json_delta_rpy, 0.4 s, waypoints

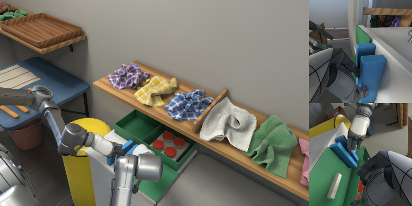R 533 -345 874, 57 -3 -82, 14 99 6, 59, tips 12 13 134, 25 88 135, 6 88 136, -11 43 71. L 545 -154 784, 80 -3 -59, -2 100 -7, 6, tips 16 -34 134, 18 -66 135, 7 -47 71, -11 -45 63. Base. Camera 57 -743 1637, 62 51 -60, 68 -73 7

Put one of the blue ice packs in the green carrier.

{"right": {"rotation": {"roll": 0.6, "pitch": 0.0, "yaw": -0.2}, "grip": 0.58, "thumb": {"thumb_x": -0.1, "thumb_y": 0.2, "thumb_z": 0.0}, "index": {"index_x": 1.0, "index_y": -0.6, "index_z": 0.0}, "middle": {"middle_x": 0.0, "middle_y": 0.2, "middle_z": 0.0}, "ring": {"ring_x": 0.0, "ring_y": 0.2, "ring_z": -0.2}}, "left": {"position": {"x": 0.6, "y": 0.3, "z": 16.9}, "grip": 0.00, "thumb": {"thumb_x": 2.3, "thumb_y": -25.6, "thumb_z": -9.8}, "index": {"index_x": 2.5, "index_y": 23.7, "index_z": -9.9}, "middle": {"middle_x": 0.0, "middle_y": -0.5, "middle_z": -3.0}, "ring": {"ring_x": 0.0, "ring_y": -1.6, "ring_z": -2.9}}}
